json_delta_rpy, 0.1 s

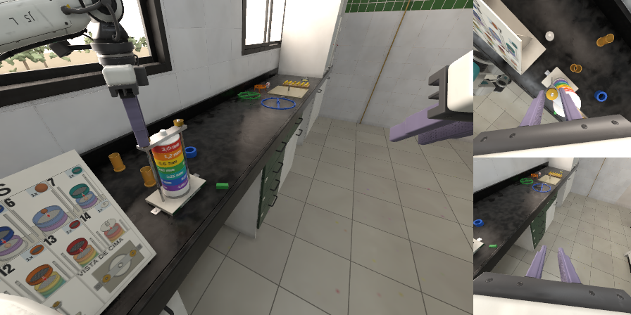R 510 -103 1227, 73 16 -67, 21 -98 0, 30. L 421 424 1145, 0 0 -100, 65 76 0, 39. Base. Head 25 34. Camera 150 38 1364, 75 35 -57, 43 -90 0

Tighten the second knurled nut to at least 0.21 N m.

{"left": {"rotation": {"roll": 0.0, "pitch": 0.0, "yaw": -0.5}, "grip": 0.00}}
